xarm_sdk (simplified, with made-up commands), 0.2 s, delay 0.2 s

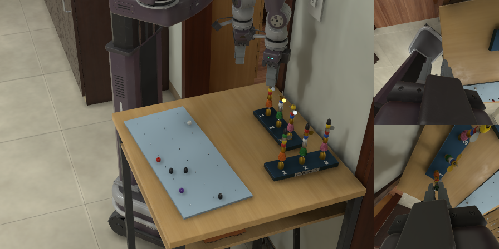R 426 -122 948, 0 0 -100, 7 -100 0, 13. L 256 24 907, -1 0 -100, 48 -88 -1, 26. Camera 889 -1619 1937, -36 71 -60, 89 46 1
right.set_servo_cartesian([426.2, -122.3, 948.0, 180.0, -0.1, 3.9])
right.set_gripper_position(116)
left.set_servo_cartesian([256.2, 23.8, 907.4, -179.5, 0.3, 28.5])
left.set_gripper_position(239)

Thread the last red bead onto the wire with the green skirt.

right.set_servo_cartesian([426.1, -122.6, 944.2, 180.0, 0.0, 4.0])
right.set_gripper_position(233)
left.set_servo_cartesian([256.2, 23.9, 907.4, -179.5, 0.3, 28.6])
